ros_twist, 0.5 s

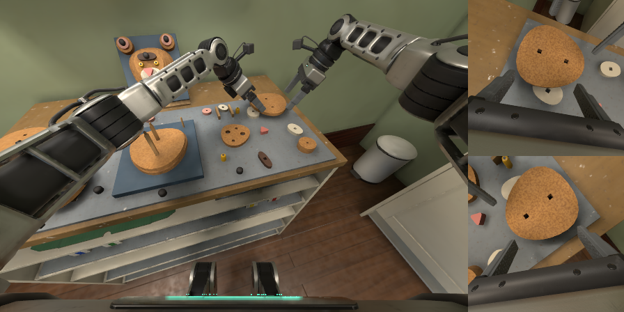R 638 -197 61, 7 43 -90, 99 -17 0, 105. L 624 -69 58, 26 -59 -77, -92 -40 0, 104. Base. Head 0 50. Camera 117 0 353, 64 0 -77, 0 -100 0

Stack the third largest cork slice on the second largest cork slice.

right_twist: {linear: {x: 0.002, y: 0.004, z: -0.042}, angular: {x: 0.00, y: 0.00, z: 0.03}}
right_gripper: {position: 0.105}
left_twist: {linear: {x: -0.002, y: -0.005, z: -0.042}, angular: {x: 0.00, y: -0.01, z: 0.03}}
left_gripper: {position: 0.104}
cmd_vel: {linear: {x: 0.000, y: 0.000}, angular: {z: 0.000}}
head: {pan: 0.00, tilt: 0.00}
